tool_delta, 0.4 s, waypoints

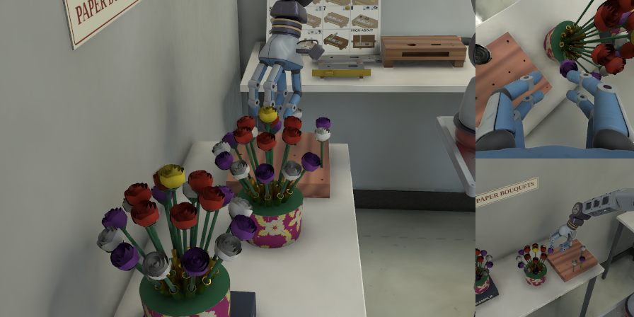R 49 420 991, -21 89 -41, -58 -45 -68, 39, tips 18 -28 146, 18 27 146, -18 28 146, -18 -27 146. Camera 575, -2 47 88, 100 5 0

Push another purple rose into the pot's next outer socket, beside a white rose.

R503500514500500500502t500500500i500501501m500500500r500500500
